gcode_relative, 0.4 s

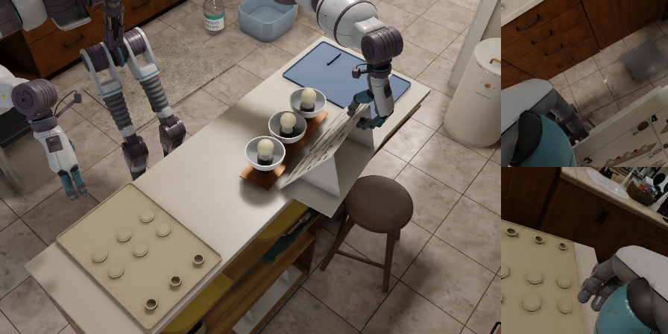R 618 -449 207, -1 0 -100, 97 -26 -1, 63, tips 21 16 153, 34 99 155, 9 100 155. L 930 320 240, -47 -16 -87, -82 -27 50, 22, tips 22 -36 153, 30 -79 154, 6 -78 154. Camera 1557 -551 1267, -50 38 -78, 60 80 0

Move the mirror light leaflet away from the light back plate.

T1 G91 G1 X0.0 Y0.1 Z0.0
T2 G91 G1 X0.0 Y0.2 Z0.0 A0.0 B0.0 C0.0 S9.1
T2 M100 (thumb) 0.2 -4.5 -0.5
T2 M100 (index) 0.0 6.6 0.3
T2 M100 (middle) 0.0 6.0 -0.2
